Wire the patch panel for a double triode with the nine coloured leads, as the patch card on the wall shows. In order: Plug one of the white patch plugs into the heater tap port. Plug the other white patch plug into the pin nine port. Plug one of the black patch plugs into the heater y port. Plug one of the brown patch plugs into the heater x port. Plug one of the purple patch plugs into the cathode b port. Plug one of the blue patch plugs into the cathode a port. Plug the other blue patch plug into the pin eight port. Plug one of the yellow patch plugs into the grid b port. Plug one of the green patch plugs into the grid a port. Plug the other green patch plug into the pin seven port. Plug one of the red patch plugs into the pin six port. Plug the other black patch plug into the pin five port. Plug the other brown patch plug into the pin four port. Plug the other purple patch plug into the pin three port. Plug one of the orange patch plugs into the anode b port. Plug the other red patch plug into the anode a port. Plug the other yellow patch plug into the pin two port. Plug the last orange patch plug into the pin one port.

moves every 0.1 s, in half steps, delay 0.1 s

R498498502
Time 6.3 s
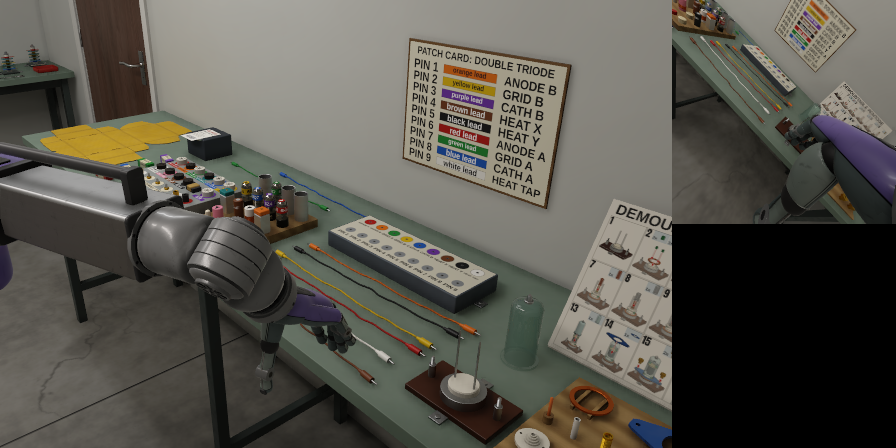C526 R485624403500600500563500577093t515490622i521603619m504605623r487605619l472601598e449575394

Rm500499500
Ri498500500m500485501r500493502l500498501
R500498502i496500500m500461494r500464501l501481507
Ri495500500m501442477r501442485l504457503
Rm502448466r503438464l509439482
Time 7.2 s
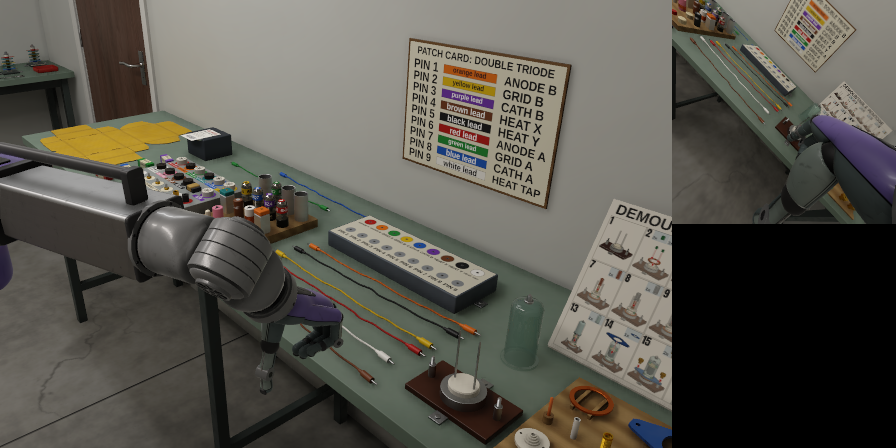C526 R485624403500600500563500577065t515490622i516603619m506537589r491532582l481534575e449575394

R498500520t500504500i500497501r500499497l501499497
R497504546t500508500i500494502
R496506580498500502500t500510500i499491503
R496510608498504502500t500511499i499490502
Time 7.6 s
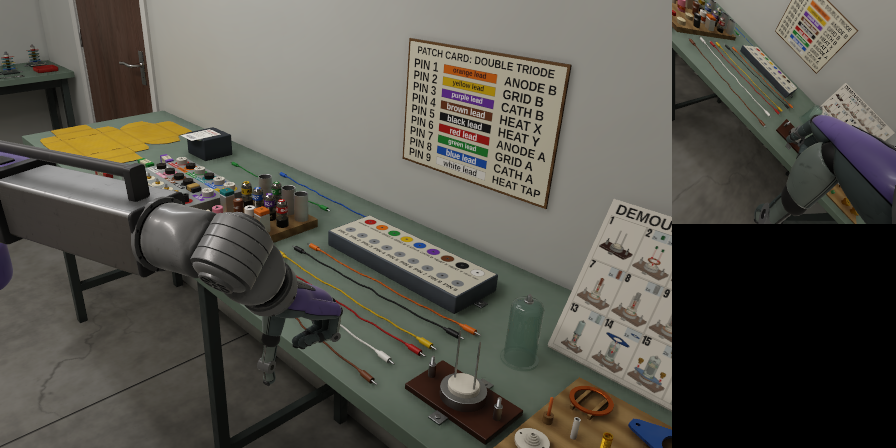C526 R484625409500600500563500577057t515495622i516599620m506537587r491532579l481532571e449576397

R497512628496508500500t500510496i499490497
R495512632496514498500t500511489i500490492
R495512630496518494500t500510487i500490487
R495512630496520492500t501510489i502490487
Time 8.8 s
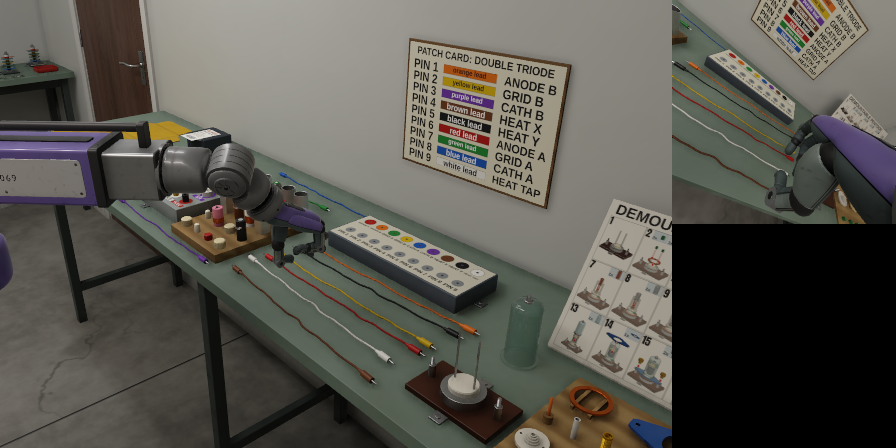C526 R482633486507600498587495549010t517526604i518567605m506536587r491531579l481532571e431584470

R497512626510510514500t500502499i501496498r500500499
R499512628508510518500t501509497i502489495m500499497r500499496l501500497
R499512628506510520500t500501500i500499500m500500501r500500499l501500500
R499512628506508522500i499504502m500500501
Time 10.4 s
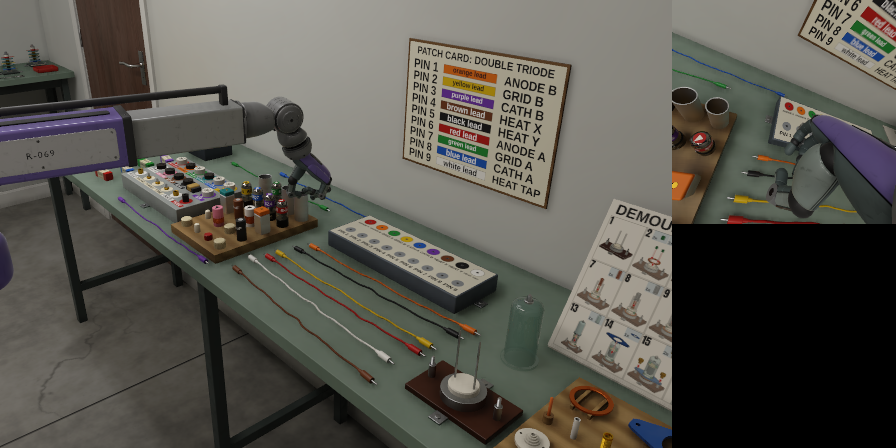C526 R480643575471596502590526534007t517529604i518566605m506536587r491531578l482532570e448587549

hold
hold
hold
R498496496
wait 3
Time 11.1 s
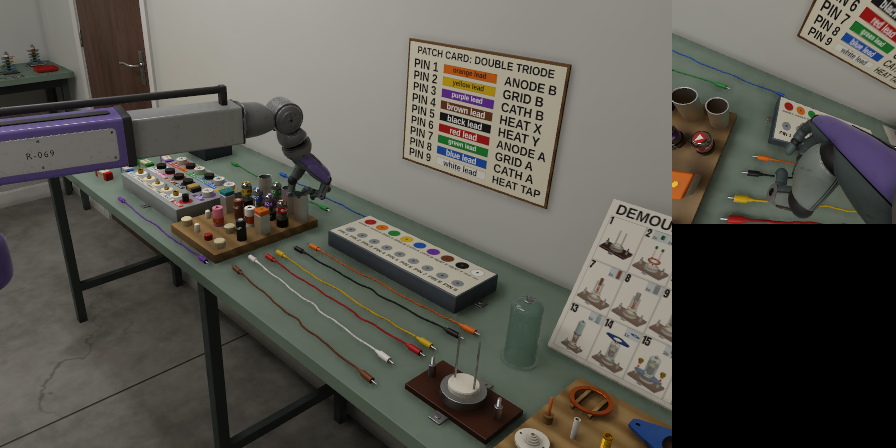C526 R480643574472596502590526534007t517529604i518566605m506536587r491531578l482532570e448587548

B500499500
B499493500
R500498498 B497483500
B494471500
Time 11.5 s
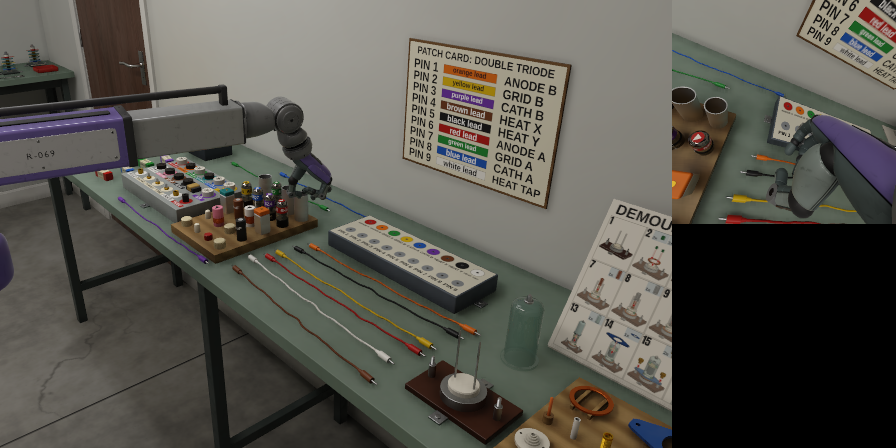C526 R481643573472596502590526534007t517529604i518566605m506536587r491531578l482532570e448587548

B492461500
B491451500
B490444500
B489440500
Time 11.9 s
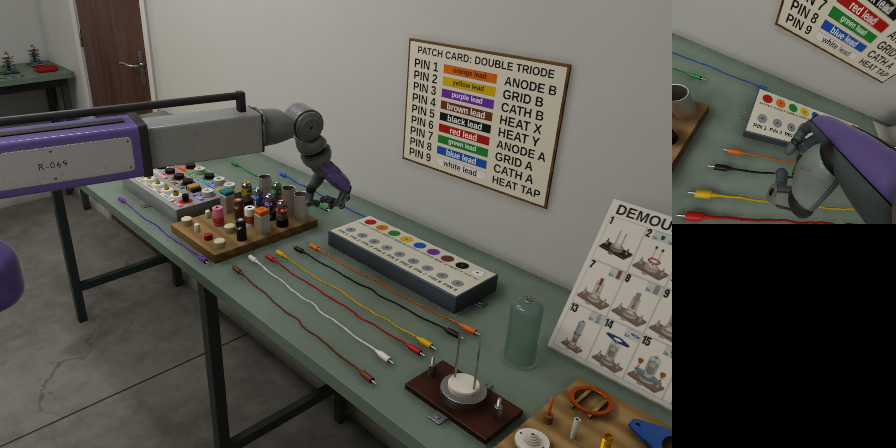C526 R493642559472596502590526534007t517529604i518566605m506536587r491531578l482532570e459587535

B488437500
B488435500
B488437500
B489440500
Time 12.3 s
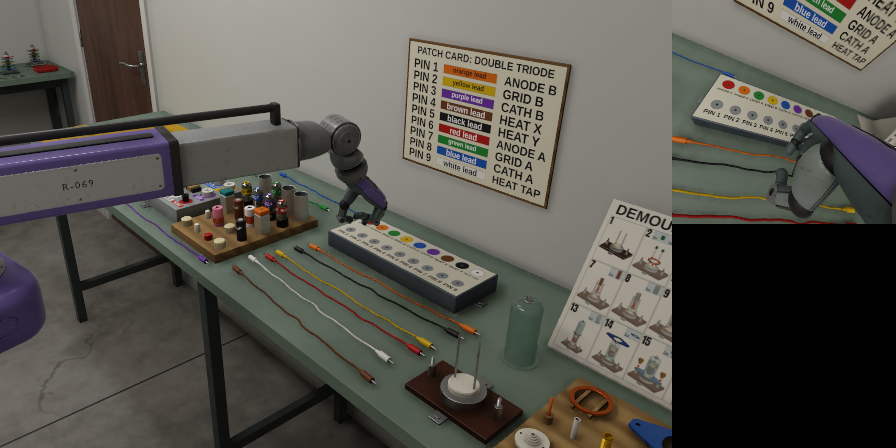C526 R511643537472596502590526534007t517529604i518566605m506536587r491531578l482532570e477587514

B490446500
B491452500
B493462500
B495472500
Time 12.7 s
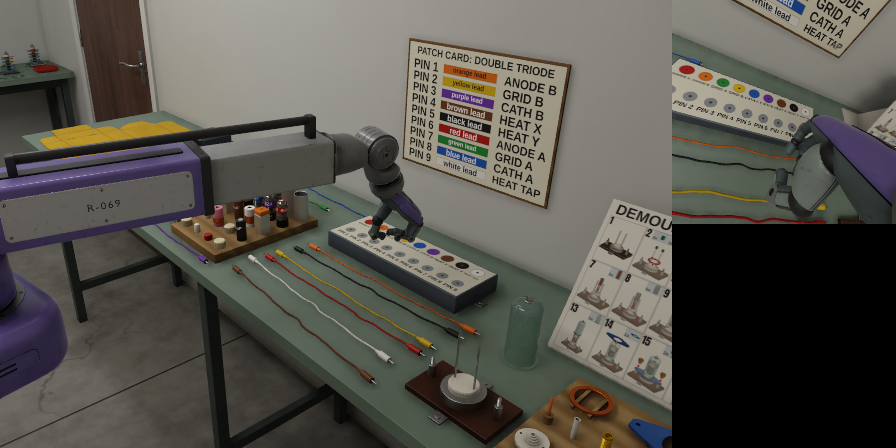C526 R526643520471596502590526534007t517529604i518566605m506536587r491531578l482532570e492587496

B497485500
hold
hold
hold
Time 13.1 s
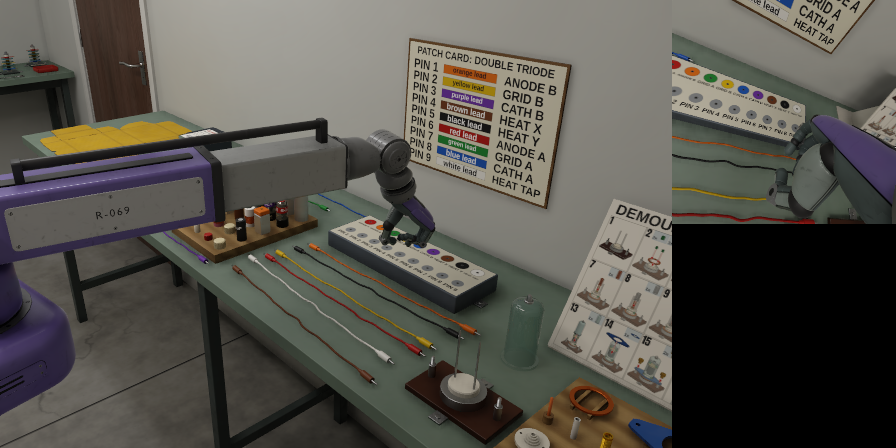C526 R529642516471596502590526534007t517529604i518566605m506536587r491531578l482532570e497587490

R500498498
hold
hold
R476500509500498498500
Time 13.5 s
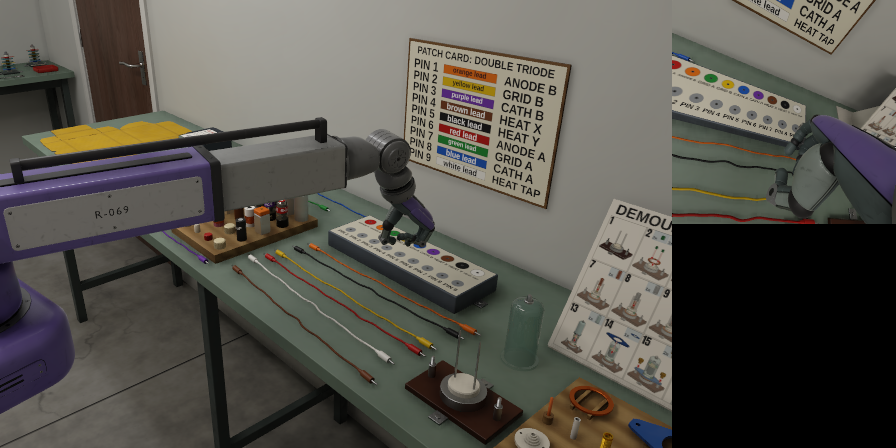C526 R529642516472596502590526534007t517529604i518566605m506536587r491531578l482532570e497587490

R452504521500494498500
R421508532502492496500
R403510542504490492500
R391510546504488490500
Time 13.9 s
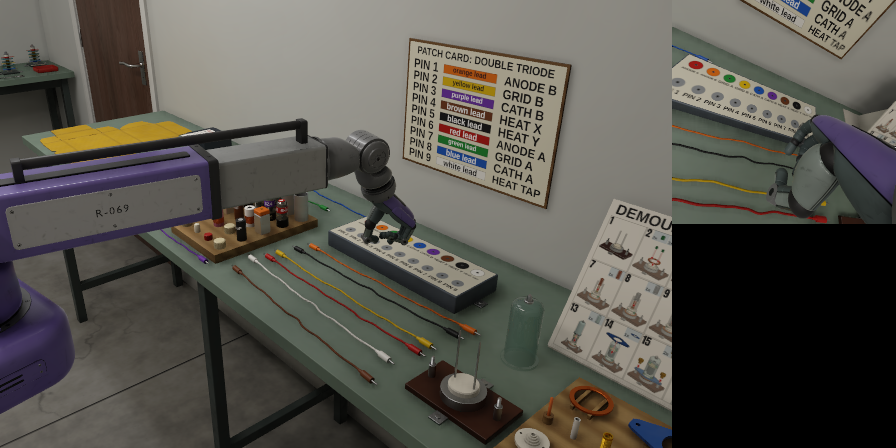C526 R518644521474596501589524538007t517529604i518566605m506536587r491531578l482532570e489588492

R389510548506488490500
R387510547506488490500
R387510547508488488500
R389510548508486488500
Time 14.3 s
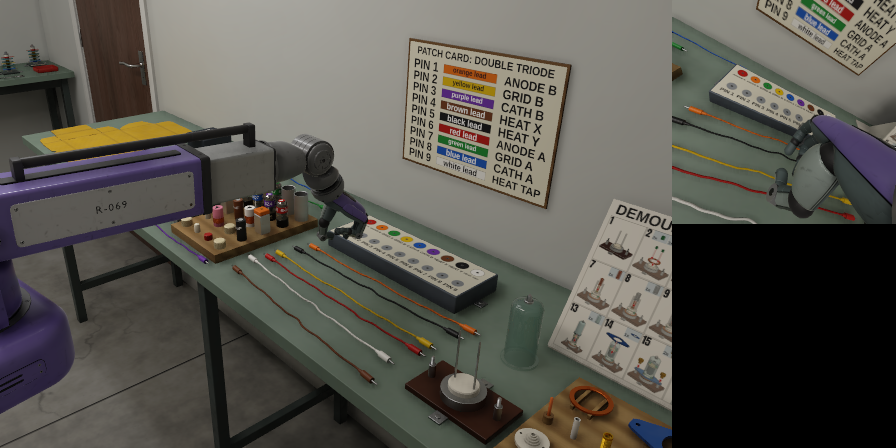C526 R496646531481598503587515546007t517529604i518566605m506536587r491531578l482532570e466592496

R391512548506486490500
R391512548506484492500
R395512546506484494500
R413508536504486498500
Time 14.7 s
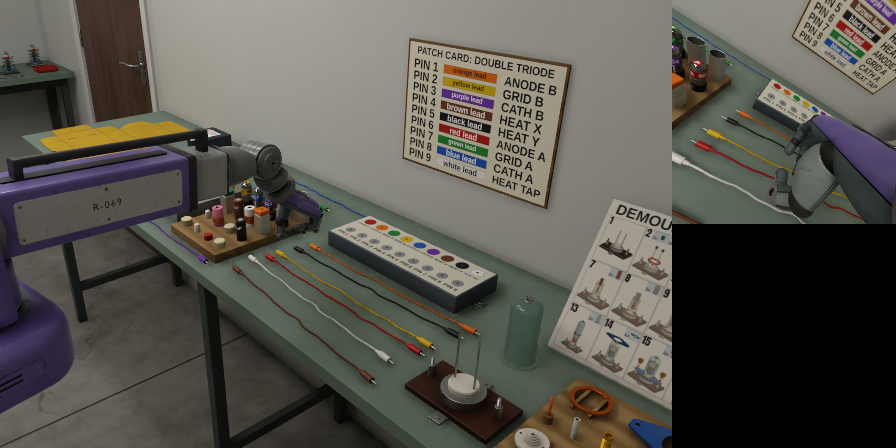C526 R474649541488599506583506555007t517529604i518566605m506536587r491531578l482532570e444595500

R437506527502488500500
R466502515
R488500504
hold
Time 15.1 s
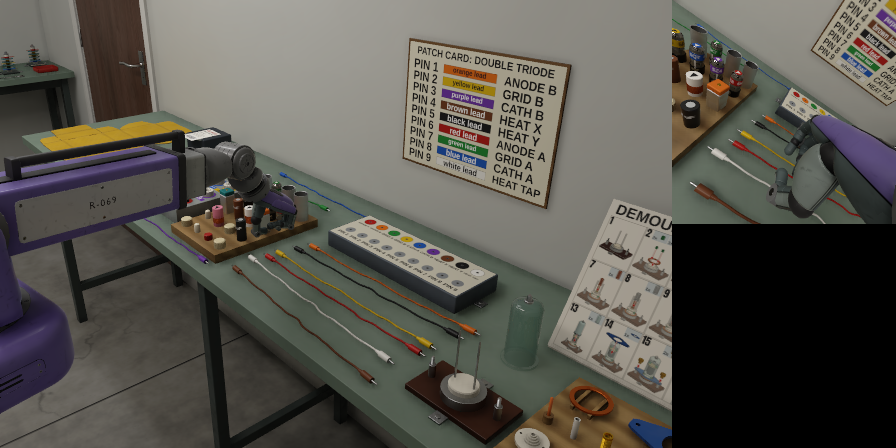C526 R462650546489599506579505561007t517529604i518566605m506536587r491531578l482532570e433597503

hold
R492508510500498500500
R481516524
R469528539502498500500
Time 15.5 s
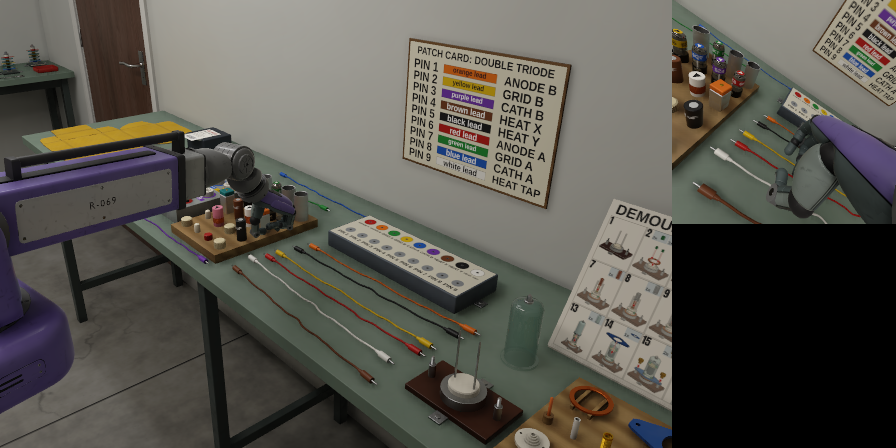C526 R461651547489599506579505561007t517529604i518566605m506536587r491531578l482532570e433597503

R463536549
R457546555502500500500
R459550553502502498500
R465558543502502500500
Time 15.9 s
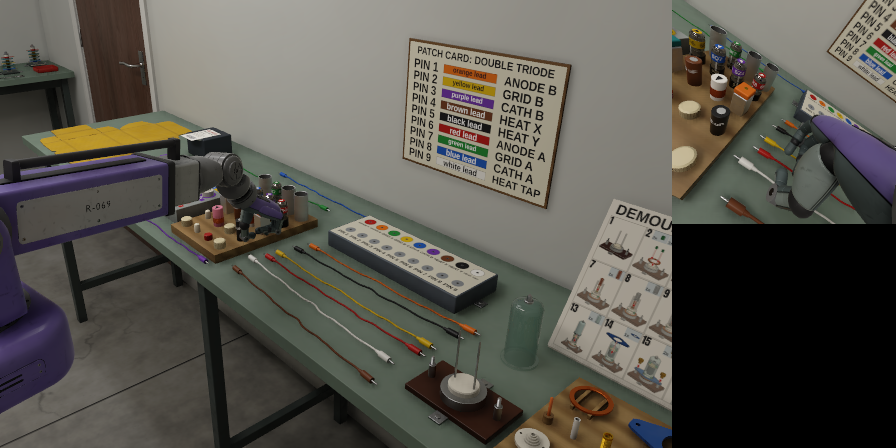C526 R454660557489599507579505562007t517529604i518566605m506536587r491531578l482532570e427604511

R475564533500502502500
R486558518
R496544504
R500524498500500500500
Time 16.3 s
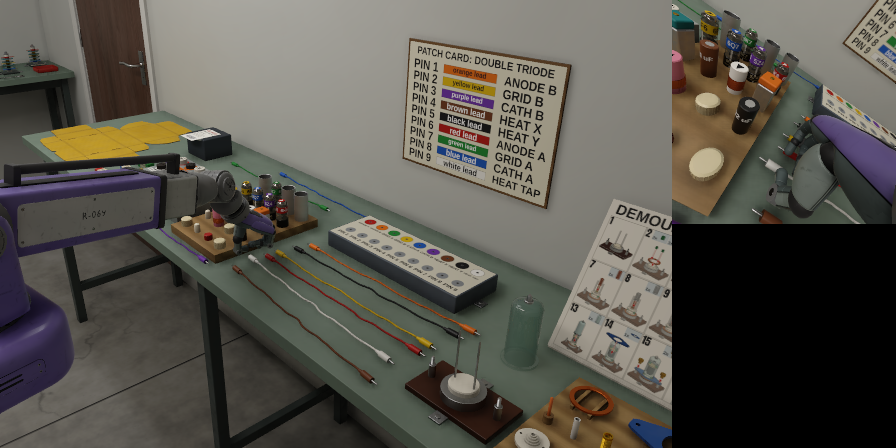C526 R449672563488599507579505561007t517529604i518566605m506536587r491531578l482532570e423614518

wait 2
R500498498
hold
R500500498
R500502498
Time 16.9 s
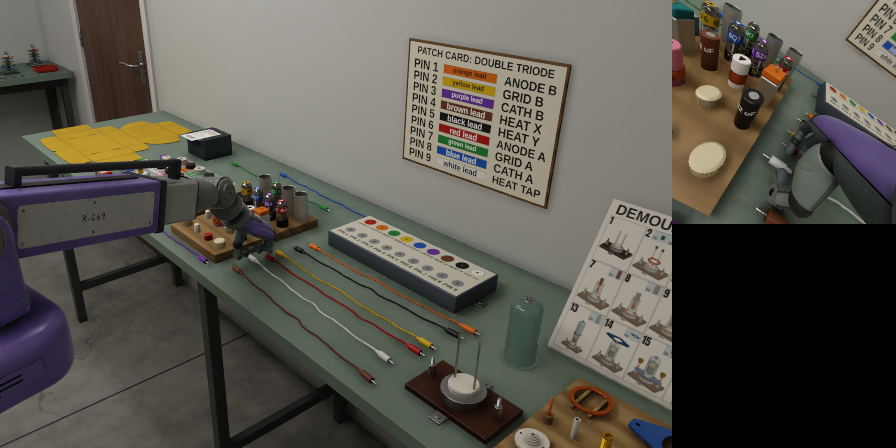C526 R449674563488599507579505561007t517529604i518566605m506536587r491531578l482532570e423617519

R500504498
R500504498
R500504498
R502504498
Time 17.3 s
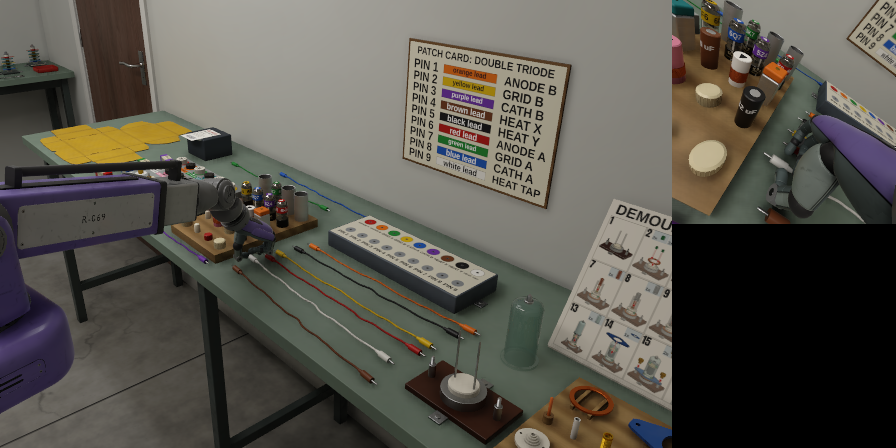C526 R449675563489599507579505561007t517529604i518566605m506536587r491531578l482532570e423617519

R502504498
R500506498
R500506498
R500506498
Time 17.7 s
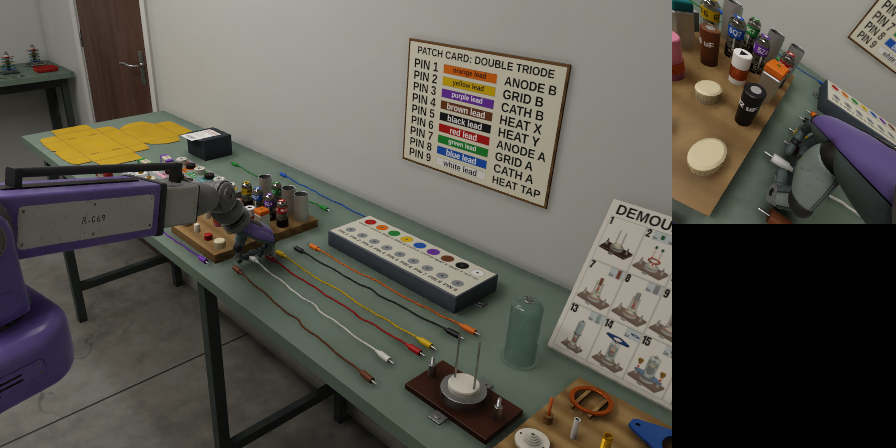C526 R449677563489599507579505561007t517529604i518566605m506536587r491531578l482532570e424619519

R500504498
R500504498
R500504498
R500506498
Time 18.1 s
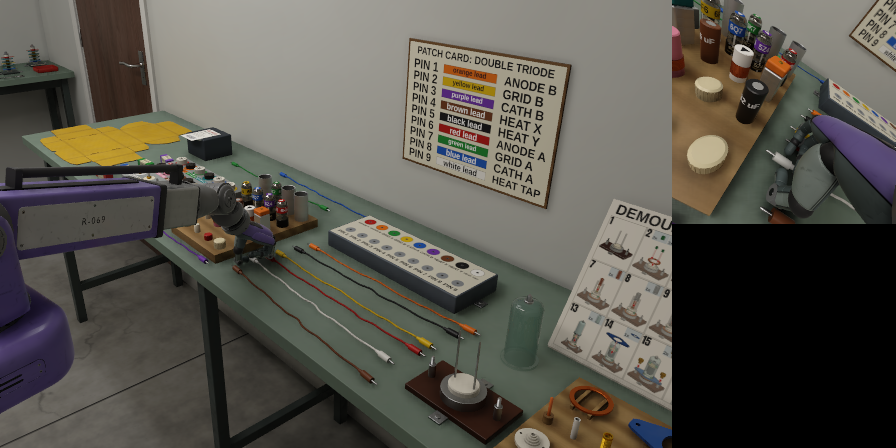C526 R449678563488599507579505561007t517529604i518566605m506536587r491531578l482532570e423620519

R500504498
R500504498
R500506498
R500498498
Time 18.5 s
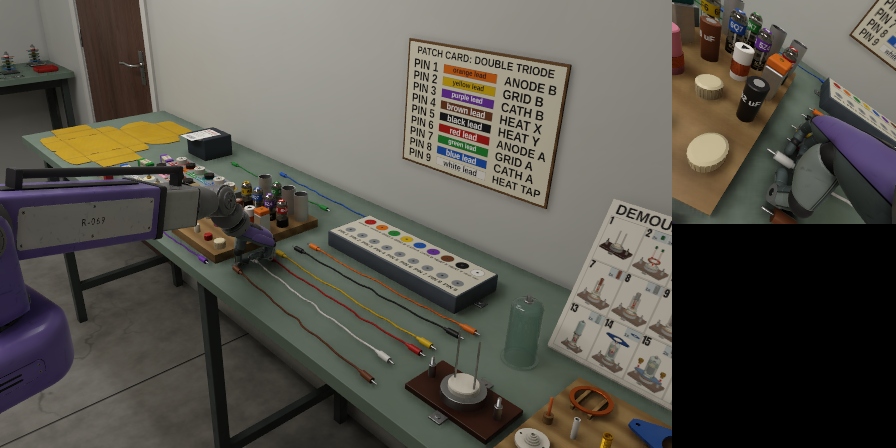C526 R449679563489599507579505561007t517529604i518566604m506536587r491531578l482532570e423621519

hold
Ri499501501
Ri499501501
hold
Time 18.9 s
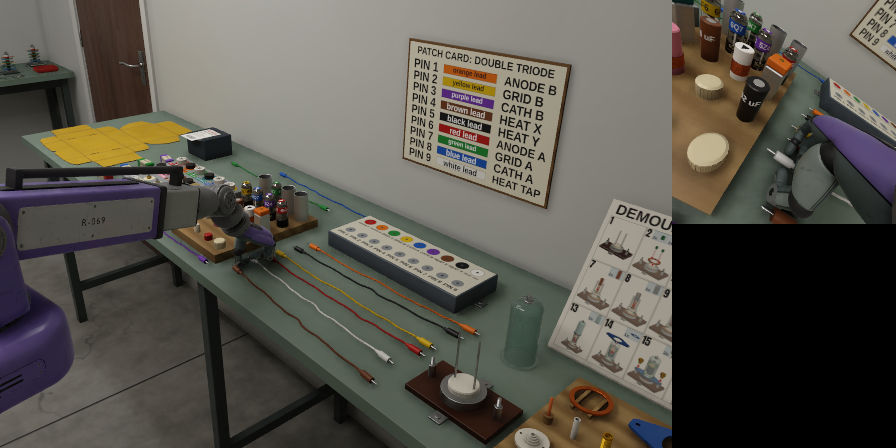C526 R449678563489599507579505561007t517529604i518566604m506536587r491531578l482532570e423620519

hold
R502500500i499501501
R504502502
hold
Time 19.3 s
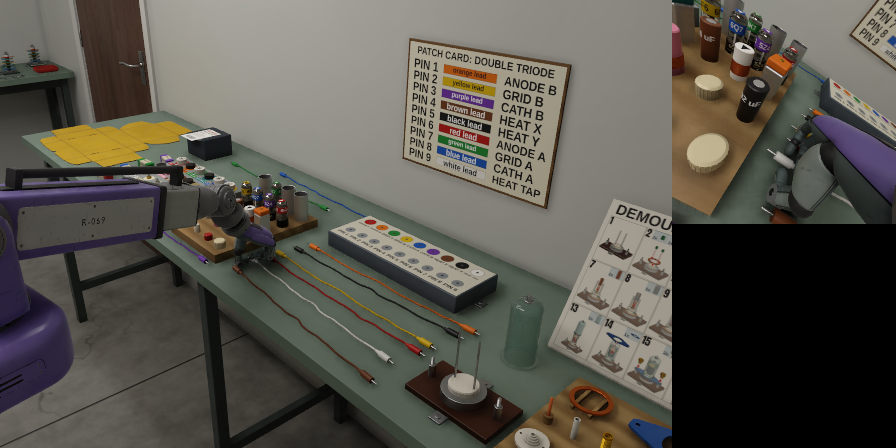C526 R449678563489599507579505561006t517529604i518566605m506536587r491531578l482532570e423620519

R502504500i499502502
Ri499503502
hold
R500504498i499504502
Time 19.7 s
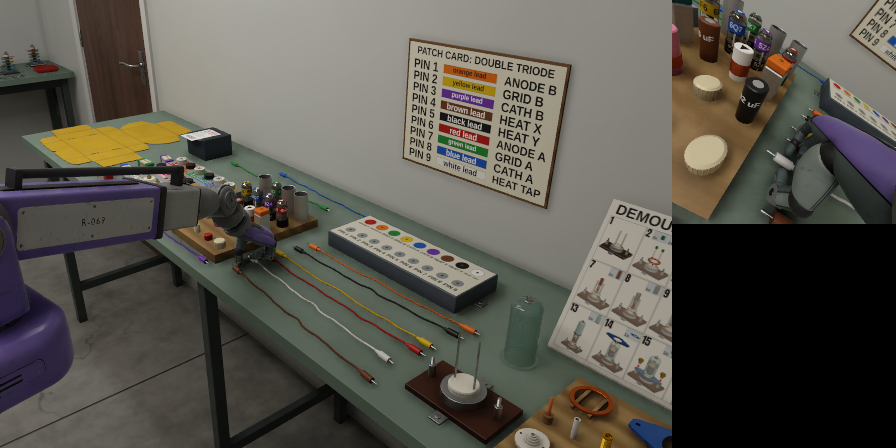C526 R449679564489599507579505561006t517529604i518565604m506536587r491531578l482532570e424621519

hold
hold
R502506498t500501500i499502501
Ri500500501
Rt500505500i500496500
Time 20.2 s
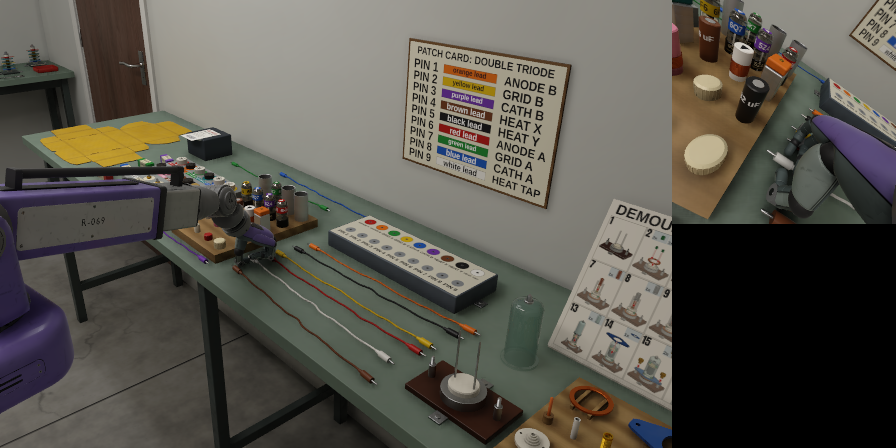C526 R449679564489599507579505561005t517530604i518565604m506536587r491531578l482532570e424621519

R500506498
Rt500504500
Ri500497501
Rt500502501i500497501
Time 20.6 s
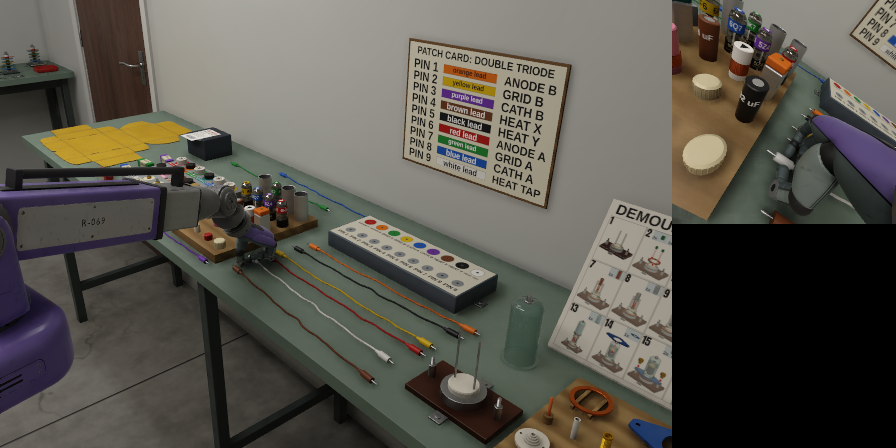C526 R450679564489599507579505561000t517534603i519561603m506536587r491531578l482532570e424621519

Rt500502500i500497500
Rt500499500i500500501
Rt500502498i500498499m500499497r500499497l501500499
Rt501504497i501496498m500498496r500499496l502499496
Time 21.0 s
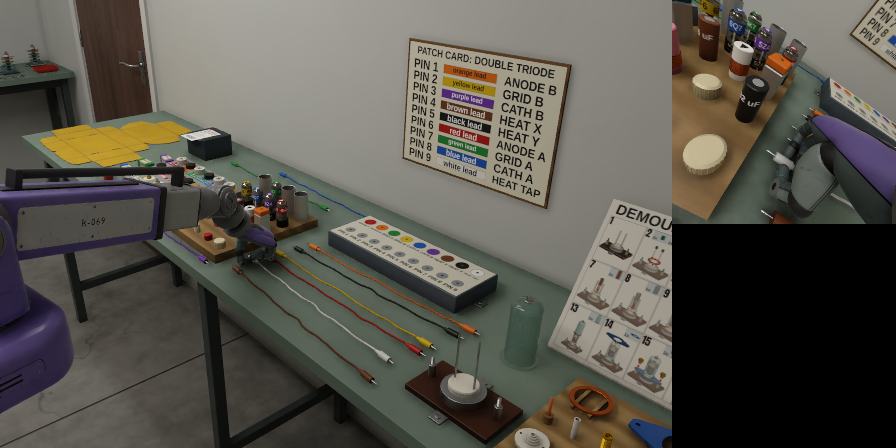C526 R450679564489599507579505561000t517534604i519558603m506536587r491531578l482532570e424621519

Rm500498496r500499496
Rt501505498i501495498m500498496r500499496l502499496
Rt500504499m500498496r500499496l501499496
R500500498m501499496r500499496l501499496
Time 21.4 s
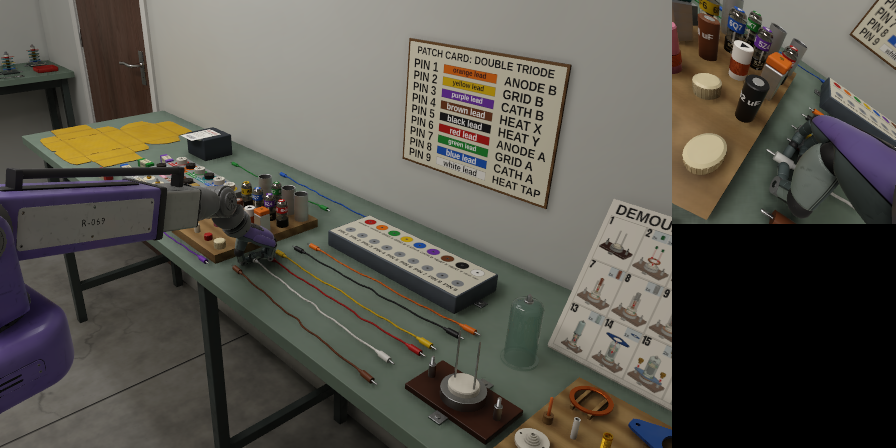C526 R450679564489599507579505561000t518537603i519558603m506534582r492530574l483531565e424621519

R500498498m501499496r500499496l501500496
R500496498m500499496r500499496l501500497
R500492500m500499496r500499496l501500497
R500484500i501494497m500499496r500499496
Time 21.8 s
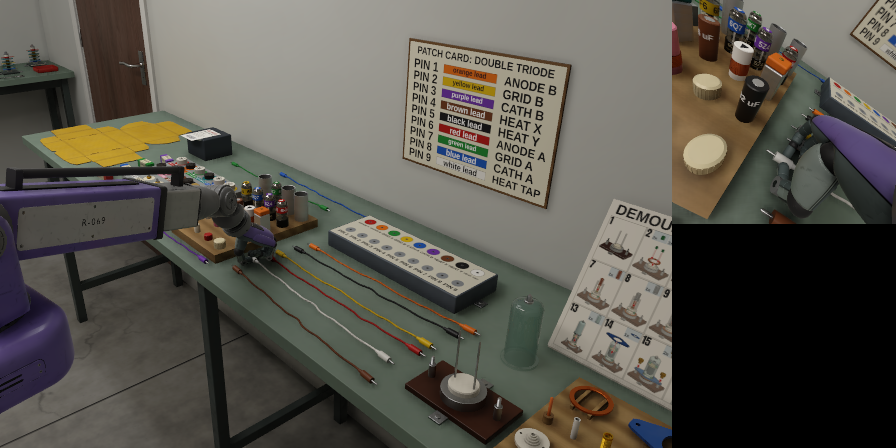C526 R449679563489599507579505561000t518537604i519558603m507532577r492529570l483530560e424621519

R500476498m500499496r500499496l500501498
R500472496
R500470498m500500497r500500497l500501499
R500474498
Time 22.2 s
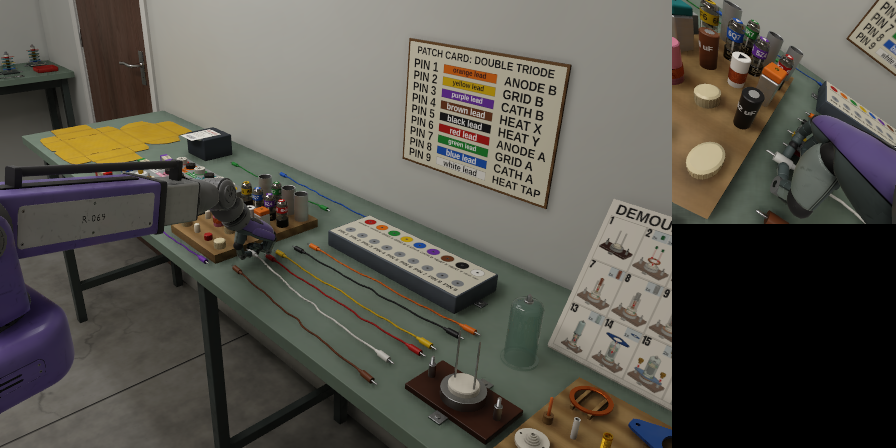C526 R449674563488599507579505561000t518537604i519558603m507531573r492528566l483531558e424618519

R500480498
Rm500501498r500501497
hold
hold
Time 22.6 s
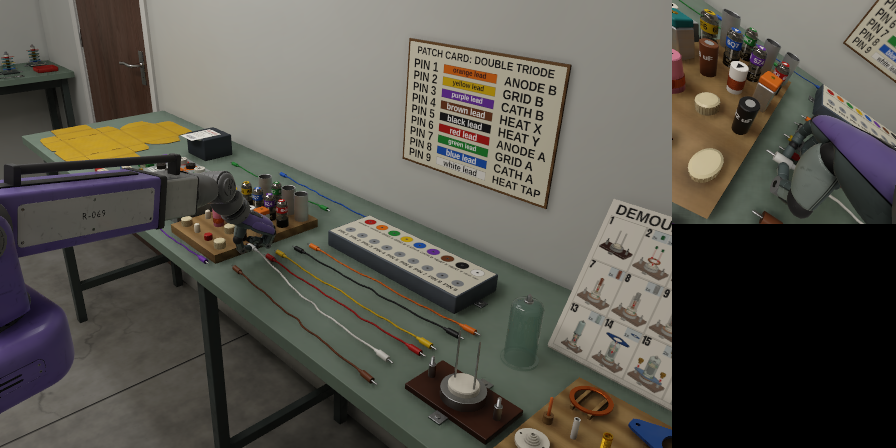C526 R449671563488599507579505561000t518537604i519558603m507532570r492529565l483531557e424614519

R518476510502502498500
R537456525506504496500
R561442543508506494500
R575442554510506494500
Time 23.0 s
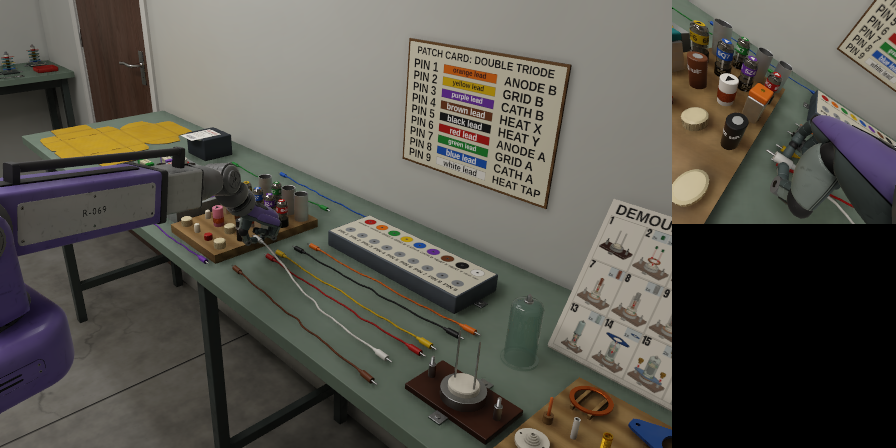C526 R454666567490599509580503559000t518537604i519558603m507532569r492529564l483531557e426611521

R585440560510506494500
R589442562510506494500
R591444560508508494500
R591444558508508494500
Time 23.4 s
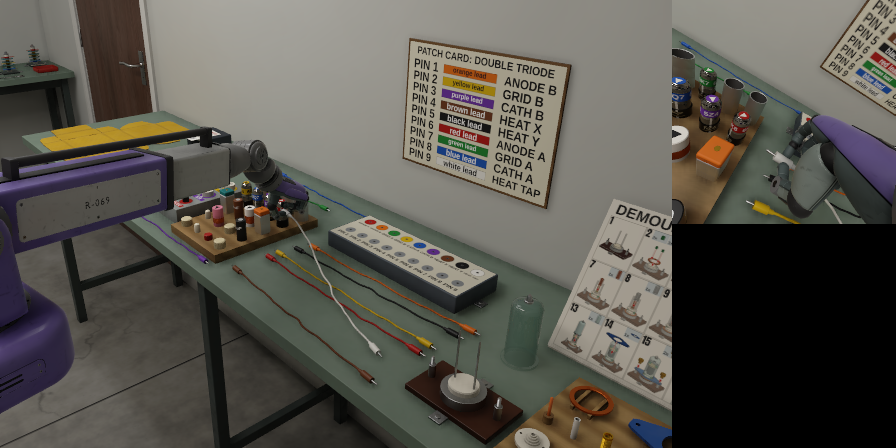C526 R471654580494599515583496556000t518537604i519558603m507532569r492529564l483531557e438604531

R595448548508508494500
R603450538508508494500
R610456520506510496500
R614460503506512494500
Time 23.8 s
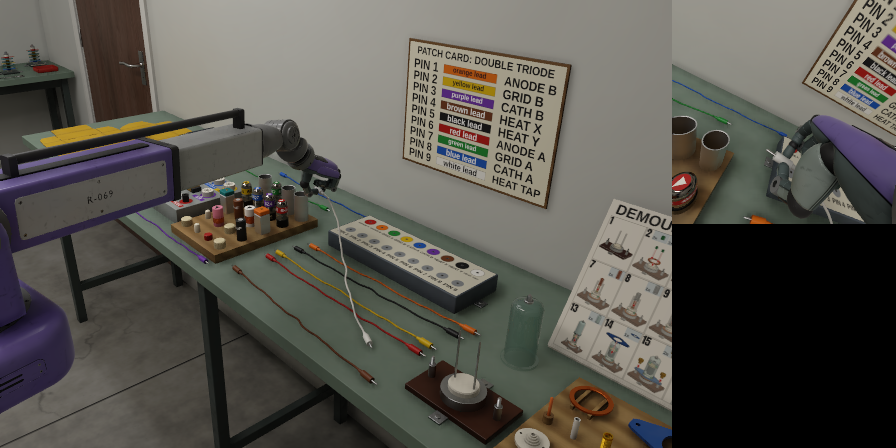C526 R491644590498598520586491551000t518537604i519558603m507532569r492529564l483531557e454597541

R614470481502510492500
R611478462496506486500
R605488446486500480500
R598496434479494476500
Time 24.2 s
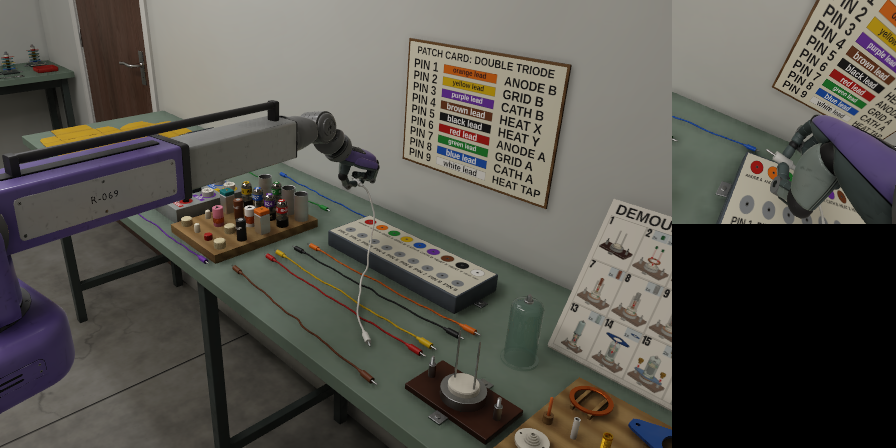C526 R515639586506598519588486546000t518537604i519558603m507532569r492529564l483531557e471593542

R592502426469486467500
R588506422463482459500
R582508422459478449500
R578508422457476441500
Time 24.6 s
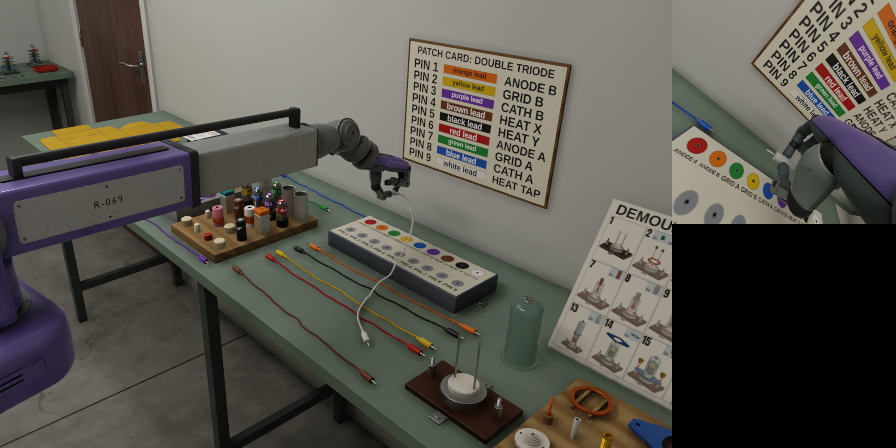C526 R534640571528596499578477559000t518537604i519558603m507532569r492529564l483531557e482595535

R572510426455474435500
R572512428456472431500
R570516430451474433500
R572516428449476437500
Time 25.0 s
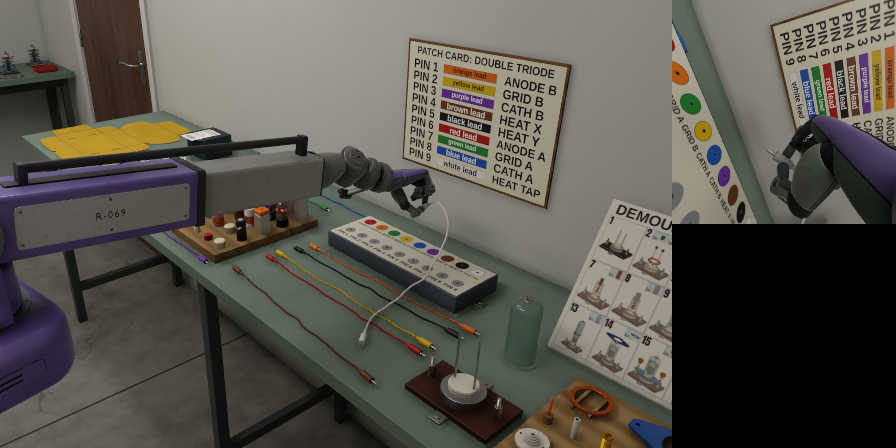C526 R551641556568571482552469579000t518537604i519558603m507532569r492529564l483531557e485606525

R576518426445482443500
R582522422443488447500
R580528424451496457500
R572530434461500469500
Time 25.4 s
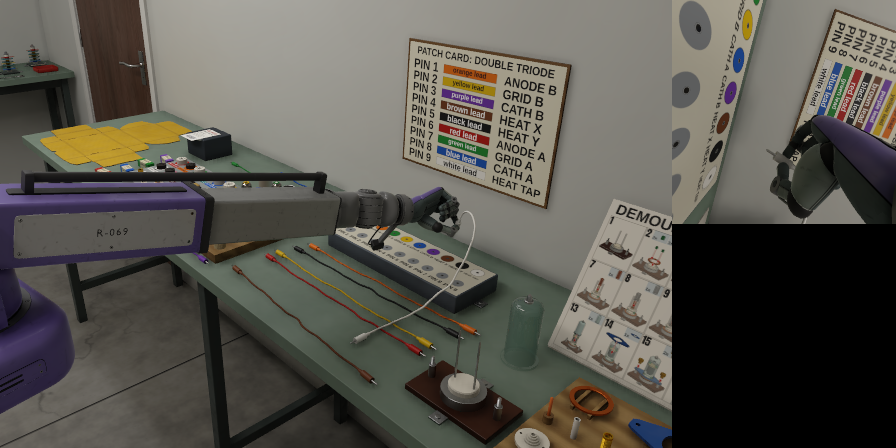C526 R568644541591531472533486593000t518537604i519558603m507532569r492529564l483531557e493622514

R551532453474502483500
R529534473488502496500
R508522488496502500500
hold
